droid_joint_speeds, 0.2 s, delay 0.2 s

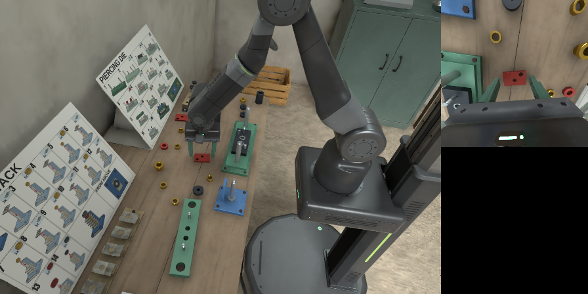R joints -2 46 100 0 35 83, 499 -50 31, 0 0 -100, 99 16 0, 64. Torso joints 465. Base. Camera 381 665 775, 6 -71 -70, -99 -14 6

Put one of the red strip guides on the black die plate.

[-0.01, 0.08, 0.03, -0.03, -0.15, 0.08, 0.42, 0.000, 0.000, 0.000, 0.00]
